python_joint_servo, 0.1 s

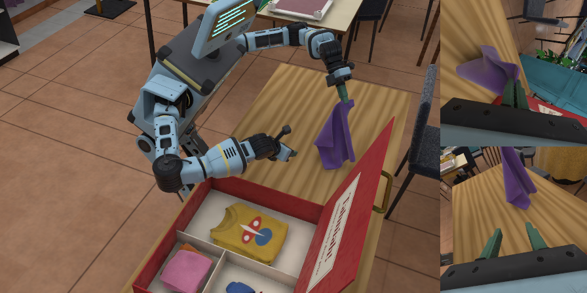R joints 112 63 -78 112 -65 48 -30, 524 -168 1013, 26 77 -59, 94 -34 -2, 50. L joints 126 38 -80 91 -93 60 103, 653 109 1093, 53 -48 -70, 51 -48 72, 3. Torso joints 385. Base. Camera 793 -1297 2056, -32 67 -67, 90 44 0
right.servo_j([1.952, 1.101, -1.367, 1.950, -1.141, 0.832, -0.525])
right.gripper.move(0.050)
left.servo_j([2.206, 0.660, -1.404, 1.585, -1.628, 1.039, 1.798])
left.gripper.move(0.003)
torso.move(0.385)
base.move(0.000, 0.000, 0.000)

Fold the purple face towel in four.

right.servo_j([1.952, 1.101, -1.367, 1.950, -1.142, 0.832, -0.524])
left.servo_j([2.220, 0.695, -1.359, 1.587, -1.530, 1.083, 1.677])
left.gripper.move(0.002)
